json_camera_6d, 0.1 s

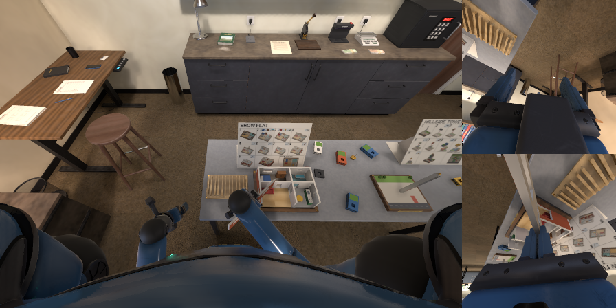R 103 209 750, 33 24 91, -69 -60 41, 7. L -241 246 718, -6 7 100, -90 43 -9, 94. Base. Head 0 56. Camera 951, 0 -56 -83
{"right": {"position": [0.103, 0.209, 0.750], "rotation": [-0.647, 0.762, 0.040, -0.685, -0.603, 0.408], "gripper": 0.007}, "left": {"position": [-0.241, 0.246, 0.718], "rotation": [0.431, 0.902, -0.039, -0.900, 0.426, -0.085], "gripper": 0.094}, "base": [0.000, 0.000, 0.000], "head": [-0.001, 0.977]}

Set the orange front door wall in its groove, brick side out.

{"right": {"position": [0.147, 0.218, 0.744], "rotation": [-0.734, 0.670, 0.109, -0.556, -0.686, 0.470], "gripper": 0.000}, "left": {"position": [-0.241, 0.246, 0.718], "rotation": [0.431, 0.902, -0.039, -0.900, 0.426, -0.086], "gripper": 0.094}, "base": [0.000, 0.000, 0.000], "head": [0.000, 0.977]}
